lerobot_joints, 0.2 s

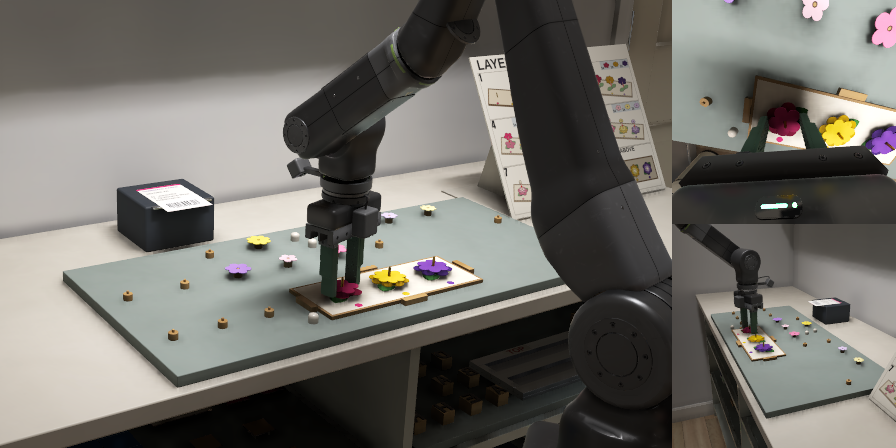R joints 27 38 90 0 52 -7, 452 -278 43, 0 0 -100, -35 -94 0, 44. Torso joints 377. Base. Camera 119 992 597, 25 -91 -34, -96 -28 5
{"j1.pos": 27.4, "j2.pos": 37.6, "j3.pos": 90.5, "j4.pos": -0.3, "j5.pos": 52.0, "j6.pos": -6.8, "grip.pos": 40, "t1.pos": 376.8, "forward.pos": 0.0, "left.pos": 0.0, "turn_left.pos": 0.0}

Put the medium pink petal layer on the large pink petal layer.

{"j1.pos": 27.5, "j2.pos": 37.7, "j3.pos": 90.4, "j4.pos": -0.3, "j5.pos": 52.1, "j6.pos": -6.9, "grip.pos": 54, "t1.pos": 376.8, "forward.pos": 0.2, "left.pos": 0.1, "turn_left.pos": 0.0}
